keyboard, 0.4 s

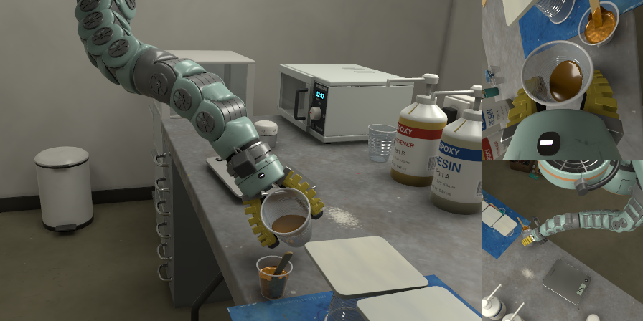R 83 294 556, 58 73 -37, -81 53 -23, 52. Camera 1109, 1 34 94, 100 -4 0

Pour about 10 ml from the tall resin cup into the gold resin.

> d2 r3 s11 i7 l4 x2
